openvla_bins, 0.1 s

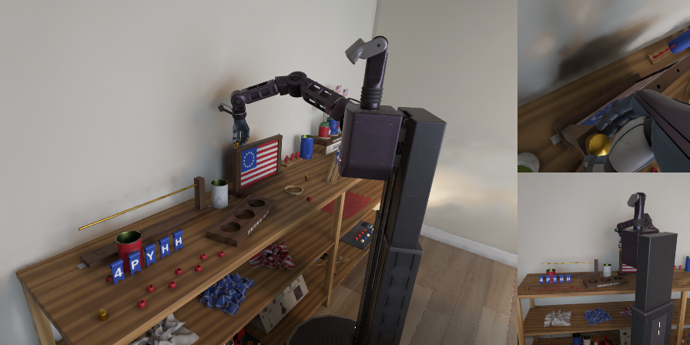R -104 -140 1521, -18 98 -4, 31 9 95, 32, tips 12 18 104, 18 62 105, 3 62 105, -11 57 102, -23 59 92. Base. Camera 701, 3 -93 -37

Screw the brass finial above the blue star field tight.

128 128 128 129 88 112 98 128 128 128 128 128 128 128 128 128 128 130 128 128 130 128 128 128 128
